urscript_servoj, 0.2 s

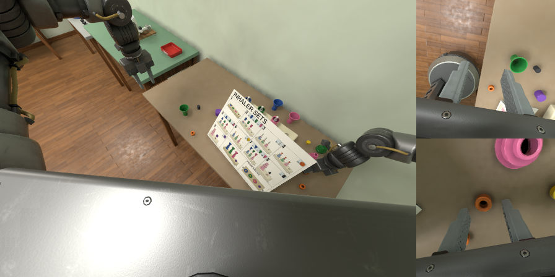R joints 75 72 -116 111 -54 -18 -71, 341 -475 883, 0 0 -100, 27 -96 0, 44. L joints 107 31 -119 77 -74 19 -1, 609 331 1112, 0 0 -100, 71 -71 0, 45. Torso joints 870. Camera 114 6 1547, 47 4 -88, 9 -100 0
servoj([1.3126, 1.2505, -2.0176, 1.9394, -0.9344, -0.3112, -1.2340]) # right
rq_move(152) # right
servoj([1.8751, 0.5462, -2.0730, 1.3396, -1.2949, 0.3275, -0.0107]) # left
rq_move(151) # left
set_torso([0.870])

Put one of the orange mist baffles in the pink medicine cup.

servoj([1.3118, 1.2485, -2.0198, 1.9407, -0.9320, -0.3132, -1.2318]) # right
servoj([1.8819, 0.5451, -2.0725, 1.3394, -1.3006, 0.3322, -0.0117]) # left
set_torso([0.867])
